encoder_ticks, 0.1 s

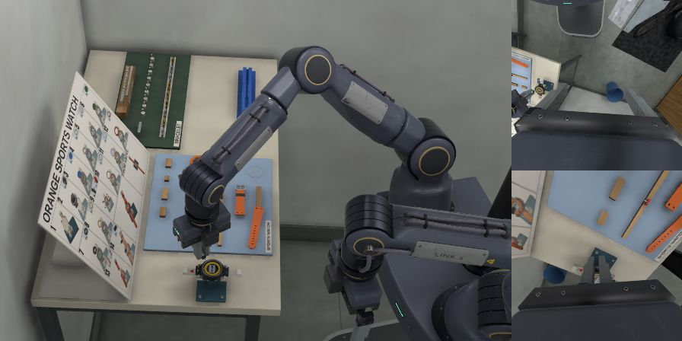R joints 4 52 26 74 -43 69 -74, 572 -132 68, 0 0 -100, -96 -29 0, 8. L joints -20 8 0 86 -19 93 19, 399 198 321, 0 0 -100, 0 100 0, 110. Torso joints 540. Base. Camera 763 766 1384, -21 -63 -75, -97 25 6
2097,2635,2342,2888,1560,2836,1209,8,1824,2137,2043,3030,1834,3102,2270,110,540,0,0,2048

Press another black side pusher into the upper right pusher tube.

2095,2634,2342,2890,1561,2836,1212,5,1824,2137,2042,3029,1834,3102,2270,110,540,0,0,2048
